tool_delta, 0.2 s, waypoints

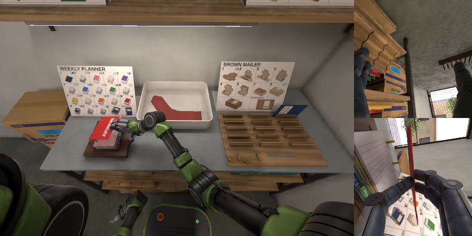R -316 598 397, -100 6 8, -5 -100 6, 0, tips 0 -6 145, 12 7 146, -12 6 146. L -349 1062 88, -48 87 14, -52 -16 -84, 126, tips 0 75 145, 12 -74 147, -12 -74 147. Base. Head 6 53. Camera 1522, 0 80 61, 100 0 0

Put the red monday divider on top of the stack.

R501494504503508494500t500522488i500481490m500481490 L500500500 B500500500 E500500
